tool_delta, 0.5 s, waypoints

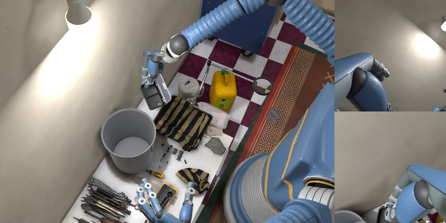R -74 1445 937, -26 86 -43, -31 35 88, 0, tips 26 60 197, 30 90 199, 11 72 101, -18 69 90. L 23 1339 408, -10 17 98, 96 27 5, 154, tips 26 17 196, 37 -167 199, 7 -168 200, -22 -169 194. Camera 1829, 1 88 48, 100 -2 0

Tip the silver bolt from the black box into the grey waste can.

R568432511484496454500t504516495i502486495m500500500r500500500 L500500500500500500500
